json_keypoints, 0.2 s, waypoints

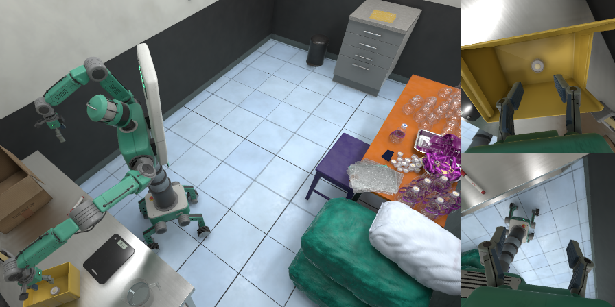R 431 -156 433, 0 0 -100, 0 -100 0, 100. L 572 621 247, 0 0 -100, 100 7 0, 56. Base. Camera -153 1258 1602, -19 -61 -77, -94 33 -2
{"right": {"points": [431.4, -155.8, 552.9, 430.6, -96.5, 432.7, 431.1, -216.1, 433.2]}, "left": {"points": [572.1, 621.0, 367.2, 609.8, 623.8, 247.2, 534.1, 618.3, 247.3]}, "base": [0.0, 0.0, 0.000]}

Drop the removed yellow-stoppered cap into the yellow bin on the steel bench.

{"right": {"points": [431.2, -156.2, 552.9, 430.5, -96.9, 432.7, 431.0, -216.5, 433.2]}, "left": {"points": [552.9, 607.1, 458.6, 590.7, 610.0, 338.6, 515.0, 604.7, 338.6]}, "base": [0.4, -0.4, -0.001]}
